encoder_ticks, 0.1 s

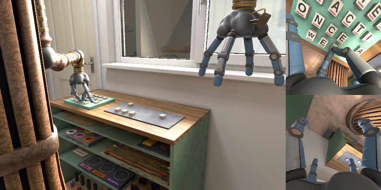R joints 87 87 -121 132 66 -70 -40, 415 -419 319, 0 0 -100, 0 100 0, 195, tips 0 -110 179, 109 0 179, 0 109 179, -109 0 179. L joints 9 -2 36 94 2 -92 136, 385 558 53, 0 0 -100, 100 2 0, 0, tips 0 7 179, 139 0 164, 0 -9 179, -139 0 163. Torso joints 621. Base. Camera -180 -648 419, 66 70 -26, 73 -69 -1
3036,3034,672,3545,2797,1254,1594,195,0,-110,179,109,0,179,0,109,179,-109,0,179,2145,2021,2462,3118,2066,1001,3597,0,0,7,179,139,0,164,0,-9,179,-139,0,163,621,0,0,2048

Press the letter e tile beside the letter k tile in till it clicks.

3034,3035,674,3546,2799,1252,1595,195,0,-110,179,109,0,179,0,109,179,-109,0,179,2146,2021,2462,3112,2065,1003,3596,0,0,5,177,141,0,161,0,-6,177,-139,0,164,620,0,0,2048
